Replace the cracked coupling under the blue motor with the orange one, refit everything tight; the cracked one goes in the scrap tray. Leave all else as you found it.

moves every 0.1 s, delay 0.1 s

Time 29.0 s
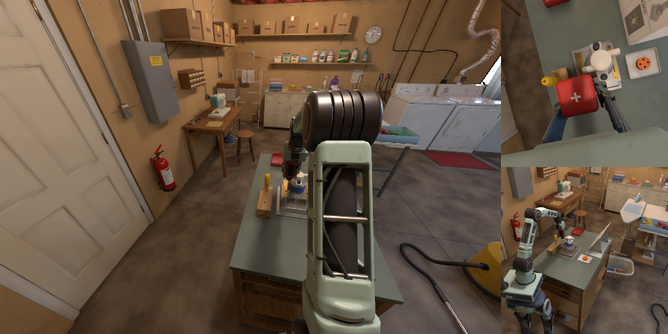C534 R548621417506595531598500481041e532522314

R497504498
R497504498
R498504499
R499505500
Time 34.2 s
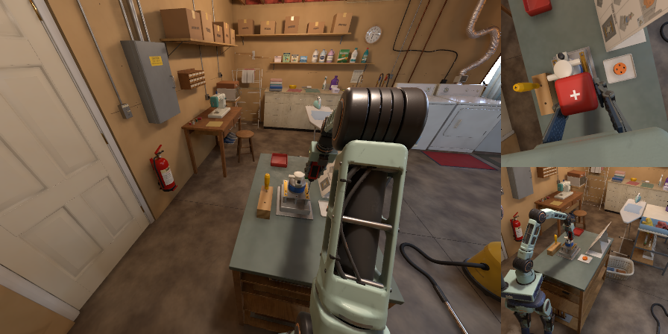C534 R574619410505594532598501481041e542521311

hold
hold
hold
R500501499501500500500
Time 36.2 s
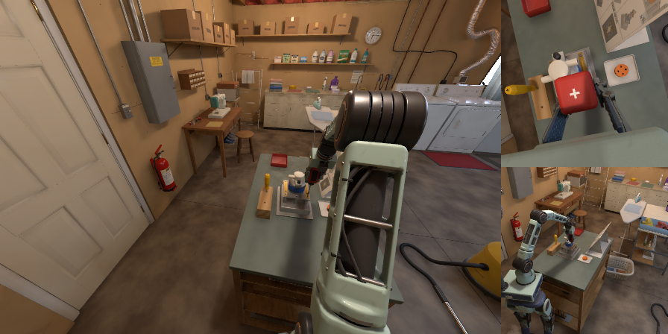C534 R576625411506593536598501481041e544522312

hold
hold
hold
hold
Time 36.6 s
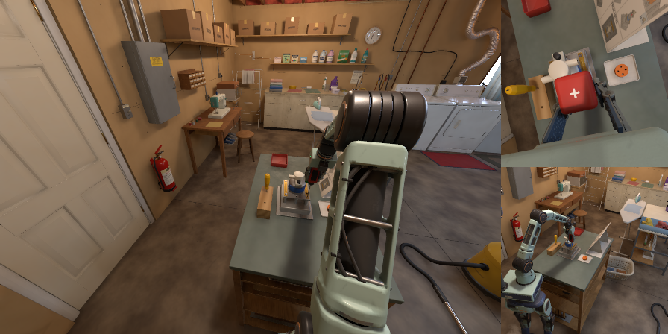C534 R576625412506593536598501481041e544522312

hold
R500510499
hold
R500510499
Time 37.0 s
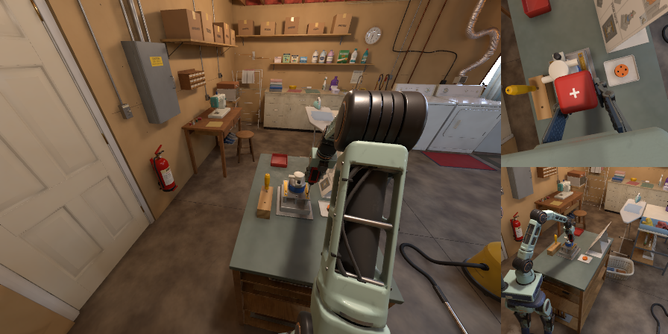C534 R576624412506593536598501481041e544522312

hold
hold
hold
hold
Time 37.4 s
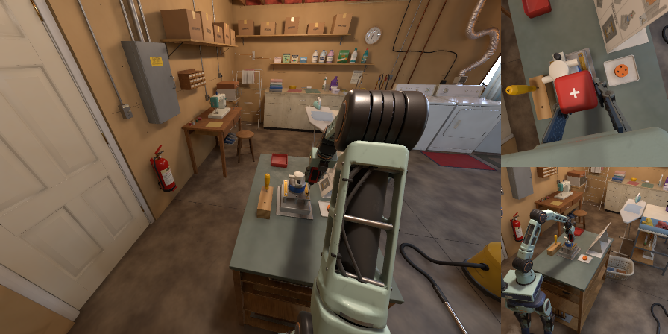C534 R576624411506593536598501481041e544521312

hold
R500511500
hold
hold
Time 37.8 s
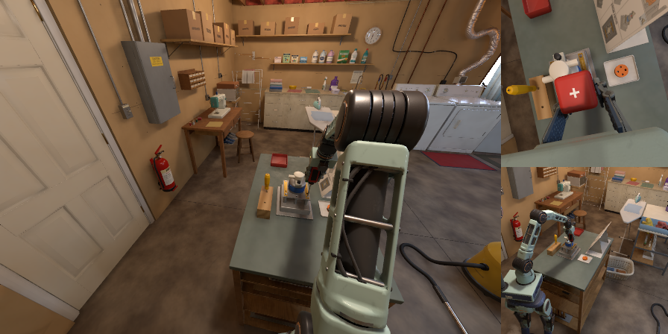C534 R576624412506593536598501481041e544521312

R499511499
hold
hold
hold
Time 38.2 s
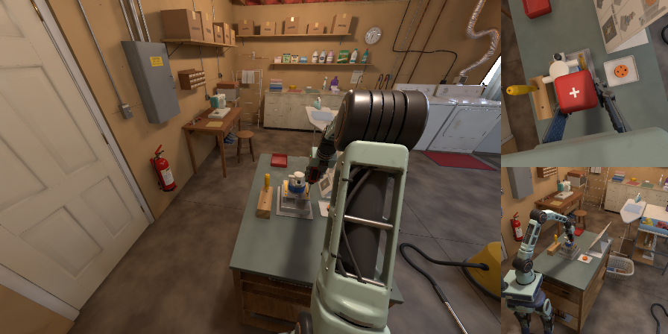C534 R575624412506593537598501481041e544521312

hold
hold
hold
R500510499
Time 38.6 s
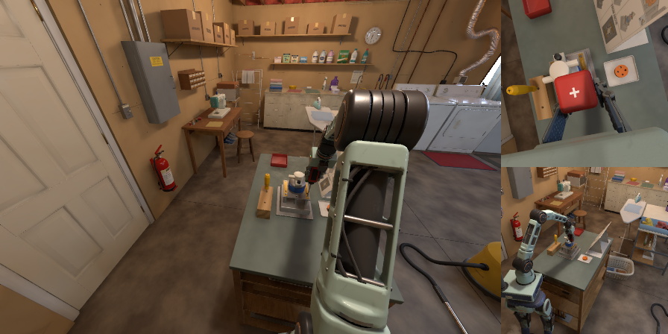C534 R575624412506593537598501481041e544521312

R500502499
R501492500
R505483504
R510478510
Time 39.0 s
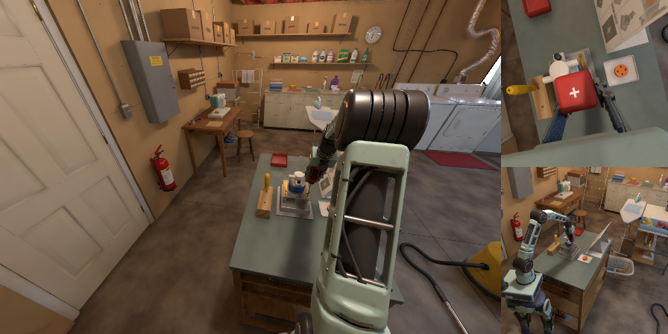C534 R575623411506593536598501481041e544521311

R518487522501500500500
R522495534
R514500541
R503500543502500499500
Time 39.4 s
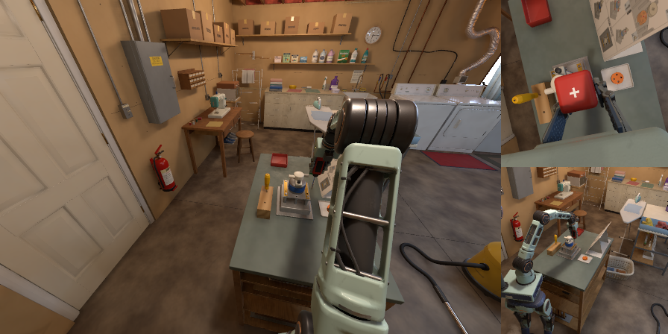C534 R582617420505594535598502482041e547527317

R494501539
R490503531
R492507518
R497510506
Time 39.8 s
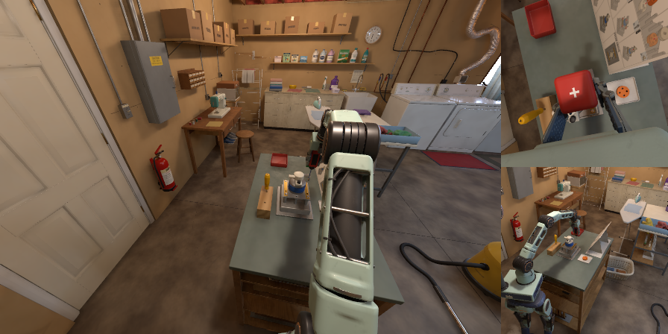C534 R581618437506593536598501482041e549540330

R500507500
hold
hold
R499498500
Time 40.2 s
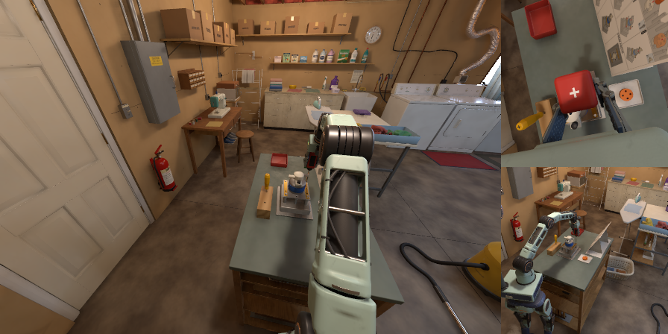C534 R581622438506593537598501482041e549542331

hold
R500499500
R500501500
R499503501500501501500
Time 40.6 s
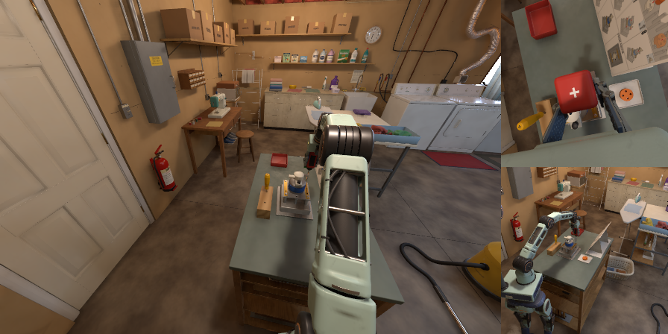C534 R581622439506593537598501482041e549542331

R498505501
R499506501
R499507500
R500509500
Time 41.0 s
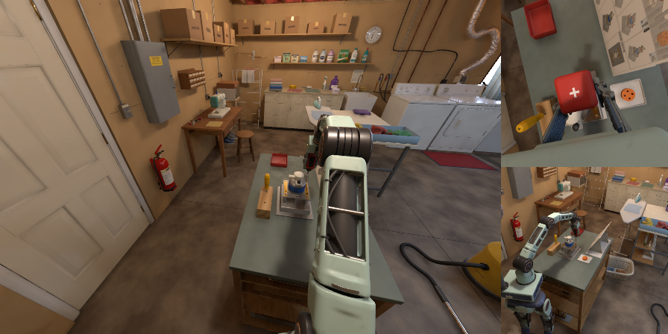C534 R580624439506593536598502481041e549543332

R499508500
R499509500
hold
hold
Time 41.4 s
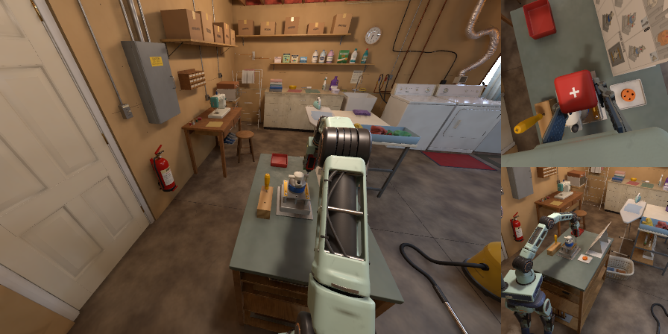C534 R580625440506593537598501481041e549543332

hold
hold
hold
hold
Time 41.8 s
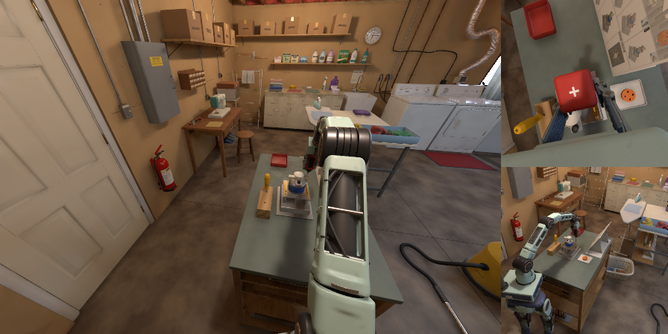C534 R580625440506593537598501481041e549543332

hold
hold
hold
R500509500
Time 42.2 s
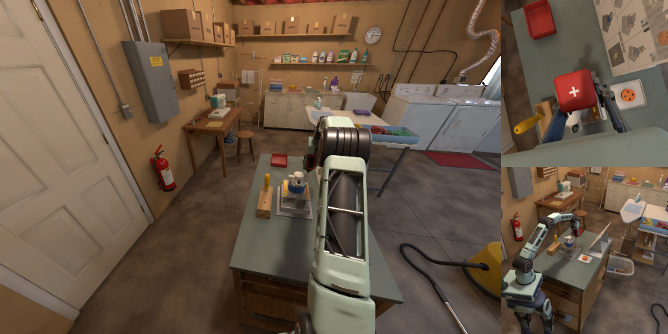C534 R580625440506593537598501481041e549543332

hold
hold
hold
hold
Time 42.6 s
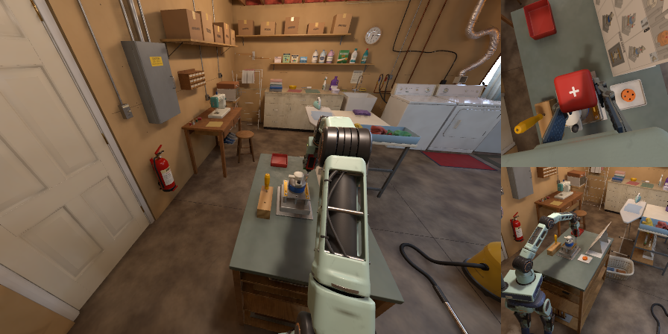C534 R581625440506593537598501481041e549543333

hold
hold
R499510500
hold
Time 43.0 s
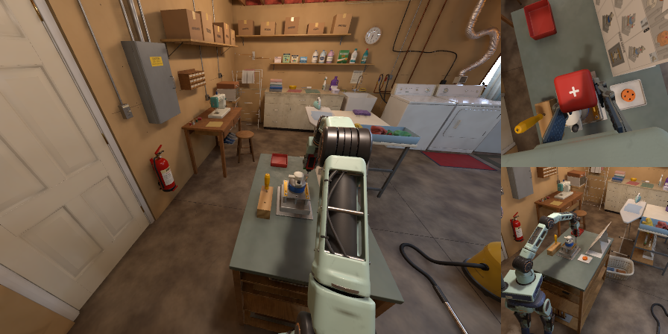C534 R581624440506593537598501481041e549543333

hold
R500510500
hold
hold
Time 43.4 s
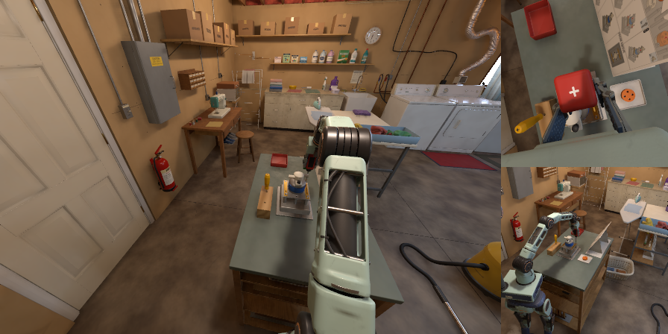C534 R580624440506593537598501481041e549543332

hold
hold
hold
hold
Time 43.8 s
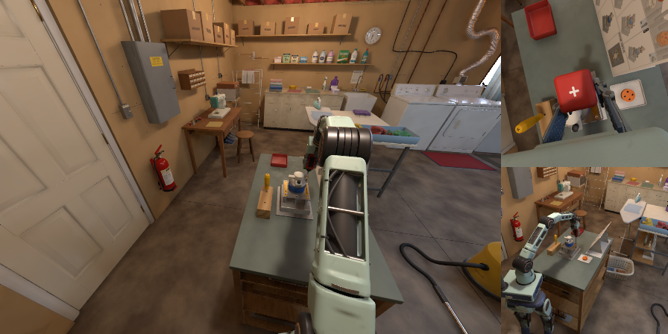C534 R581624440506593537598501481041e549543333

hold
hold
hold
hold
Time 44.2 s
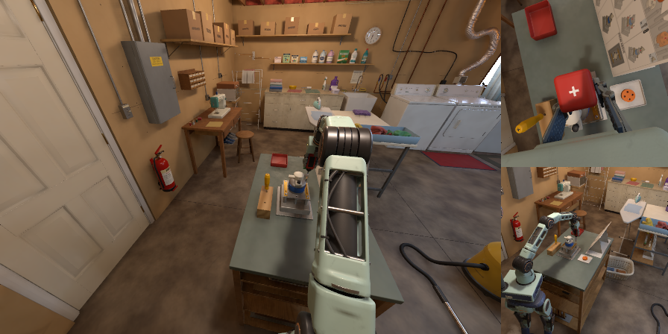C534 R581624440506592538598501481041e549542332

hold
hold
hold
hold
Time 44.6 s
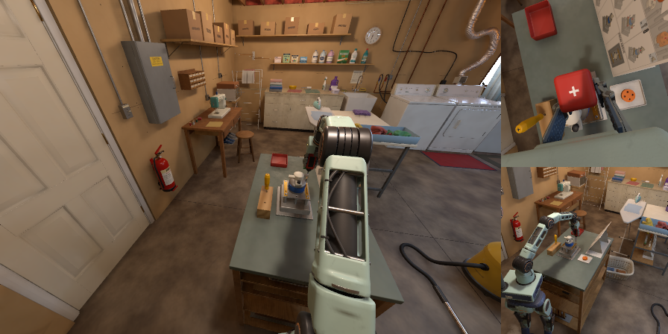C534 R581624440506592538598501481041e549542332

hold
R499499500
R497488502
R488481510
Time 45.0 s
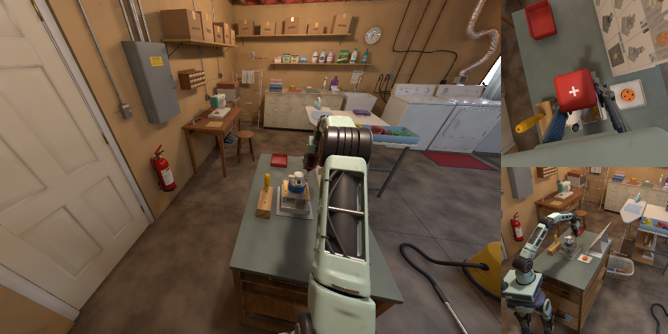C534 R580624439506593537598501481041e549542332

R476481518
R463491520501500499500
R454497516
R451498502
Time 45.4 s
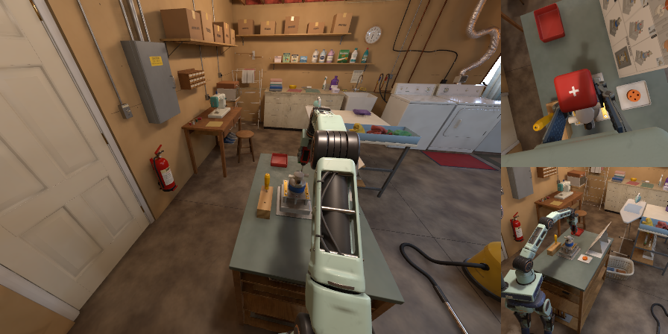C534 R571618445506593536598501481041e544546335

R457501491
R474508490
R489513495
R498510499
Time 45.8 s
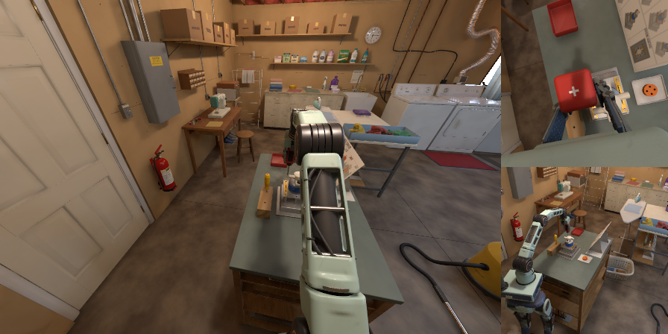C534 R553619445507592538598501481041e535541333

hold
hold
hold
R500502499
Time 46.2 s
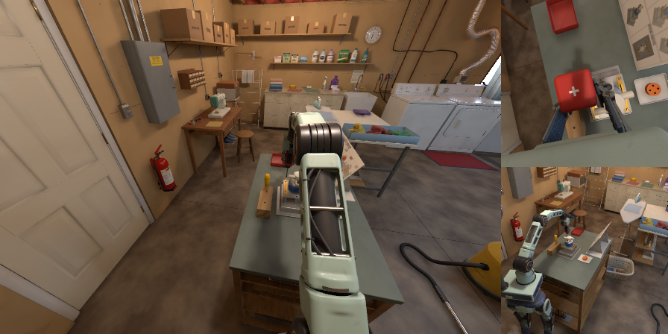C534 R552622445506593537598501481041e534541333

R499504498500499500500
R499505498
R500505499501500499500
R500507500
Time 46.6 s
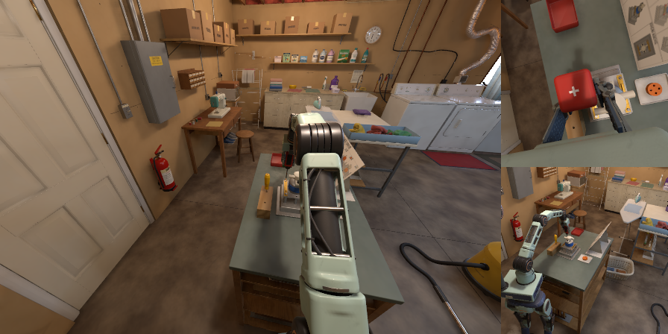C534 R552624444506593537598501482041e534541333

R499508500500500500500
R500508500
hold
hold
